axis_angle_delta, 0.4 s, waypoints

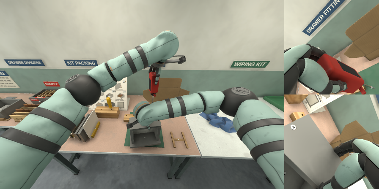R 467 -14 192, 2 -21 -98, 99 13 -1, 74, tips 9 -3 105, 18 84 105, 3 84 105. L 564 -44 404, 0 2 -100, -96 -28 0, 35, tips 14 -14 105, 18 -62 105, 4 -62 105. Base. Camera 124 2 631, 81 3 -59, 3 -100 0

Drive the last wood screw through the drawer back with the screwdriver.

right position: -0.1 -0.1 -0.8; rotation: -0.80 0.59 0.01 0.4; gripper: 5.9; thumb: 0.7 5.1 -0.8; index: -0.1 -3.5 -0.1; middle: 0.0 -2.0 -0.1
left position: -7.2 -2.7 2.2; rotation: -0.67 0.70 -0.25 0.3; gripper: 2.0; thumb: 0.4 -4.6 -2.2; index: -0.2 3.2 -1.3; middle: 0.0 1.7 -0.6
base: 0.0 0.0 0.0
